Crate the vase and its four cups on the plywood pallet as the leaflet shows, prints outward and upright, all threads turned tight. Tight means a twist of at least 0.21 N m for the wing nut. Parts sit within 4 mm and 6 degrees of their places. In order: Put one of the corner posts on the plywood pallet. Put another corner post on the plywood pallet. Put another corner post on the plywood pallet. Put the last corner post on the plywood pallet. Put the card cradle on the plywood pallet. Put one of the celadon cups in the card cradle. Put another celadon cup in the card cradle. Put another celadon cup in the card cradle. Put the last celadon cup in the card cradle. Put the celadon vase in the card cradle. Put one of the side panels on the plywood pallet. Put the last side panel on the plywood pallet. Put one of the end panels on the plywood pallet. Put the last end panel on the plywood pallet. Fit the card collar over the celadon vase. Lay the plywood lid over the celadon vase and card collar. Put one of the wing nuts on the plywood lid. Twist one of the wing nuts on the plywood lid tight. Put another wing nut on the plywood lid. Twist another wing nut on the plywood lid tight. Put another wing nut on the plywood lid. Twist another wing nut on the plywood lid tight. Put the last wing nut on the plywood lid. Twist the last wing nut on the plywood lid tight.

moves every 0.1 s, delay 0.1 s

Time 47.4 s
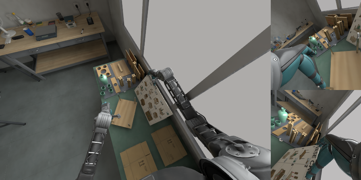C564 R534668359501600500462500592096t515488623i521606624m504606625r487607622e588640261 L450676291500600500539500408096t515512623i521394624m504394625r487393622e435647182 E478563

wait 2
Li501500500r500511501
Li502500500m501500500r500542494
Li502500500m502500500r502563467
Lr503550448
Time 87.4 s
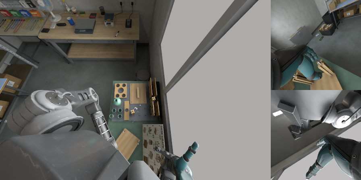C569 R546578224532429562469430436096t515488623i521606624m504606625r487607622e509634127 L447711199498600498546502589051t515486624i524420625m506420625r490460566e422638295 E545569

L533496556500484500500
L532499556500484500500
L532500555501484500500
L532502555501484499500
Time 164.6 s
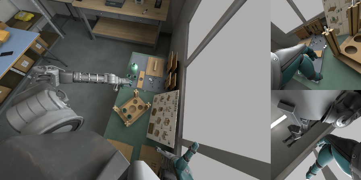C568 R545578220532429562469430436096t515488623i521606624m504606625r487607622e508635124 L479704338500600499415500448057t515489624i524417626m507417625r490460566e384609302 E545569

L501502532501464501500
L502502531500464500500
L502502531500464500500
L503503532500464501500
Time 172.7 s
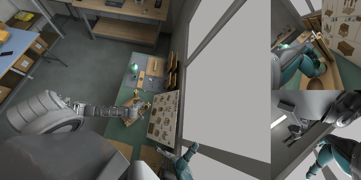C568 R545578220532429562469430436096t515488623i521606624m504606625r487607622e508635124 L512710286501600496451497413036t515477624i524427625m506427625r490457556e409643267 E545569

L500508500t502480495i498510498m500510497
L500513500t501481495i498509498m500509497
L500514500t501482495
L500512500t501482496m501509498
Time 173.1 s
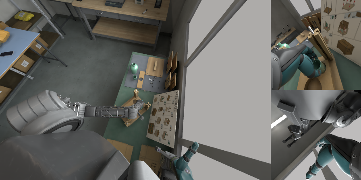C568 R545578220532429562469430436096t515488623i521606624m504606625r487607622e508635124 L512715286501600496451497413036t515477624i523426625m506426625r490457556e409644266 E545569

L500509500t501481495i499510498
L500506500t502478494i499511498m500511497
L500503500t502477494
hold
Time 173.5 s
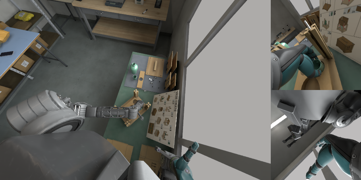C568 R545578220532429562469430436096t515488623i521606624m504606625r487607622e508635124 L512717285501600496451497413036t515478624i524427625m506427625r490457556e410644266 E545569

Lt502478494
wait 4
Lt500489498i499505499m500505499
Lt499500500i500501500m500501500
Lt500502500i500498500m500498500
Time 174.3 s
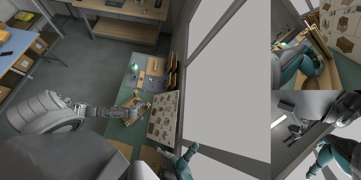C568 R545578220532429562469430436096t515488623i521606624m504606625r487607622e508635124 L512717285501600496451497413037t515478624i524427625m506427625r490457556e410644266 E545569

Lt500503500i500496500m500496500
Lt500506500i500493500m500493500r500501502
Lt500506500m500495500r500501505
Li500498500m500498500r500502506
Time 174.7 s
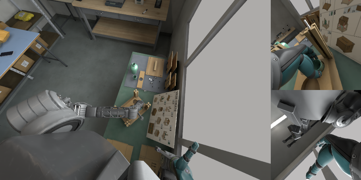C568 R545578221532429562469430436096t515488623i521606624m504606625r487607622e508635124 L512718286501600496451497413048t515484624i524421625m506421625r490458557e410644266 E545569

Lr500502506
L501495500t500494500i500505500m500505500r500501505e500499504
L501487500t500494500
L500473502t500504500i500496500m500496500r500500502
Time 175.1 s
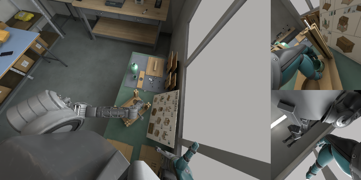C568 R545578220532429562469430436096t515488623i521606624m504606625r487607622e508635124 L512717285501600496451497413049t515485624i524421625m506421625r490460564e410644266 E545569

L499459504500501501500r500500501
L498448510501503501500
L498445518502505502500e493493521
L496449529502507503500e494491530
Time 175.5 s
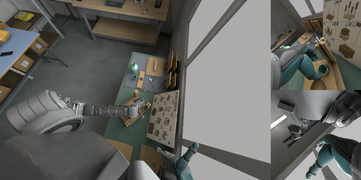C569 R545577226532429562469430436096t515488623i521606624m504606625r487607622e507634129 L511697294501600497449498414056t515489624i524418625m506418625r490460566e406640277 E545569

L495455539503509504500e495488536
L494463546504512505500
L493471552505514506500
L492480556505514505500
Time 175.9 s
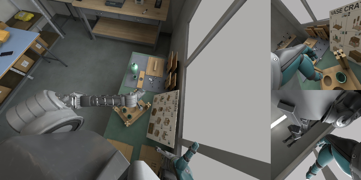C568 R545578220532429562469430436096t515488623i521606624m504606625r487607622e508635124 L509683302495600501439498421057t515489624i524417625m506417625r490460566e405638283 E545569

L491488558505514505500
L491495559506515505500
L492501560506515504500
L491508559506515504500
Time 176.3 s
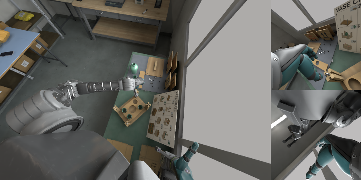C568 R545578220532429562469430436096t515488623i521606624m504606625r487607622e508635124 L505677330488599512422498437057t515489624i524417625m506417625r490460566e401625301 E545569

L491515557507514503500
L491522555507514503500
L492528552506513502500
L492535548506512502500
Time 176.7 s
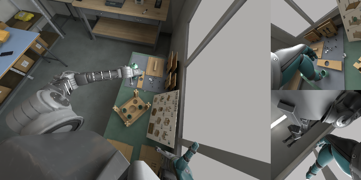C568 R545578220532429562469430436096t515488623i521606624m504606625r487607622e508635124 L502684353487596523411499455057t515489624i524417625m506417625r490460566e401619308 E545569

L493542542506511501500
L495547532504508501500
L497548521503505501500
L499542511502503500500
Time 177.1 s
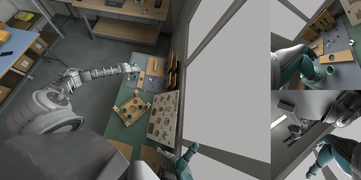C568 R545578221532429562469430436096t515488623i521606624m504606625r487607622e507635124 L499701370488594531406499467057t515489624i524417625m506417625r490460566e409622309 E545569

L499531503
L499518501
hold
hold
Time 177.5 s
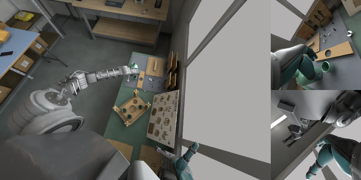C568 R545578220532429562469430436096t515488623i521606624m504606625r487607622e508635124 L499712372489594532405500469057t515489624i524417625m506417625r490460566e413625308 E545569

hold
hold
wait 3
L501508498
L501515498
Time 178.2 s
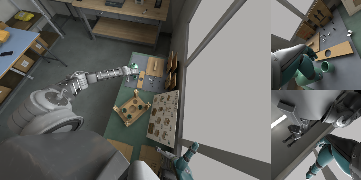C568 R545578221532429562469430436096t515488623i521606624m504606625r487607622e508635124 L499712372489594532405500469057t515489624i524417625m506417625r490460566e413625308 E545569

L501521497500501500500
L501521499
L500518500
L500514500
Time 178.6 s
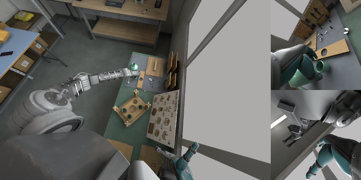C568 R545578221532429562469430436096t515488623i521606624m504606625r487607622e508635124 L499721371489594532405500470057t515489624i524417625m506417625r490460566e418628307 E545569

L500508500
L500503500
hold
Lt500492500i500506500m500506500
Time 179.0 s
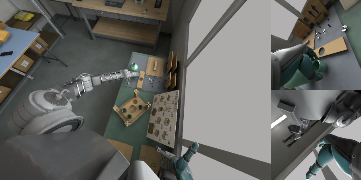C568 R545578221532429562469430436096t515488623i521606624m504606625r487607622e508635124 L499724371489594532405500470057t515489624i524417625m506417625r490460566e419628306 E545569

Lt500494500i500502500m500502500
Lt501480497i499509499m500508498r500500498
Lt500496500i500505500m500505500r500499500
Lt500498500i500505500r500500501
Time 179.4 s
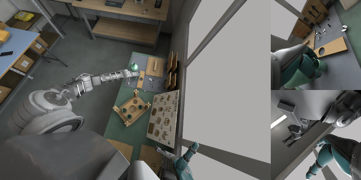C568 R545578220532429562469430436096t515488623i521606624m504606625r487607622e508635124 L499724371489594532405500470039t515477624i523423625m506424624r490460565e419628306 E545569

Lt501492499i500505500m500504500r500500501
Lt503472492i499512498m500510497r500500497
Lt505457482i498519495m500518493
Li498521494r500500497
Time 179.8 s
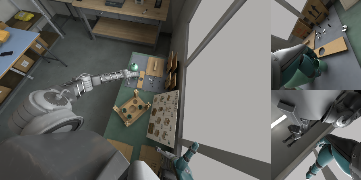C568 R545578220532429562469430436096t515488623i521606624m504606625r487607622e508635124 L499724371489594532405500470036t515476624i524425625m506425625r490460564e419628306 E545569

Lt504461484i497523494m500520493r500500497
Lt503465486i497521495m500519494
Lt503469489i498518496m500516495r500500497
Lt502474492i498514497m500513496r500499497
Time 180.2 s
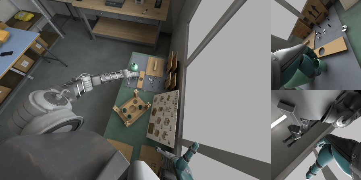C568 R545578220532429562469430436096t515488623i521606624m504606625r487607622e508635124 L499724371490594532405500470036t515476624i524425625m506426625r490459560e419628306 E545569

L500499500t501481495i498511498m500509498
L500491500t501484496i498509498m500508498r500499497
L500481499t501485497i499508499m500507499
L500464497t501485497m500507498r500499498
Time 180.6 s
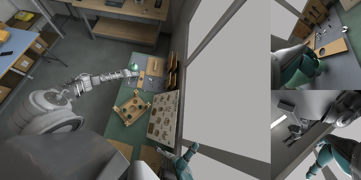C568 R545578220532429562469430436096t515488623i521606624m504606625r487607622e508635124 L499720371490594533405500470037t515477624i524425625m506425625r490458557e417627307 E545569

L500451493500501500500t502480494i499511498m500509497
L500444483500502500500t502479494
L499446472499503500500r500499500e466475506
L499450462499505500500t502477494i498513498m500511497
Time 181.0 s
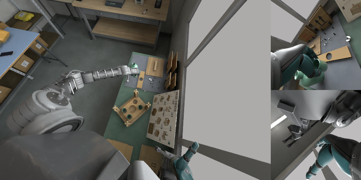C568 R545578220532429562469430436096t515488623i521606624m504606625r487607622e508635124 L499699364490594533404500472036t515476624i524425625m506425625r490457556e404620309 E545569

L499453458499505500500t502476493
L500457453499506499500
L500460450499506499500t502477493
L499464447499506500500t502478494i498512497
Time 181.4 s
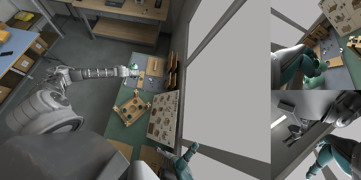C568 R545578220532429562469430436096t515488623i521606624m504606625r487607622e508635124 L499682348494594533402501479036t515476624i524425626m506425625r490457556e395612309 E545569

L499468445499506500500
L499473443499507499500t502479494m500510497
L499481441499508499500
L499494439499507500500
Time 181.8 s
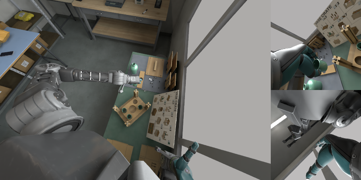C568 R545578221532429562469430436096t515488623i521606624m504606625r487607622e508635124 L499669322498594533401502489036t516476624i524425625m506426625r490457556e387605308 E545569

L500508441499507500500t502477493
L500529452499506499500
L499546466499504499500
L499558481
